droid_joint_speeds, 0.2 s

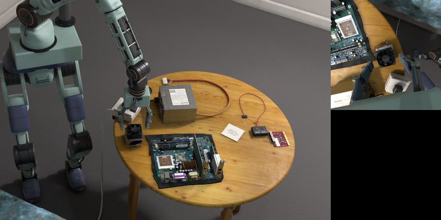R joints -40 44 -5 102 5 34 44, 433 292 89, 1 -1 -100, -19 -98 1, 88. Torso joints 374. Camera 1751 -197 1548, -65 30 -70, 35 93 8

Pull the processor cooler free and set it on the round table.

[-0.03, -0.40, -0.04, 0.02, -0.04, 0.38, 0.03, 0.36, 0.000]
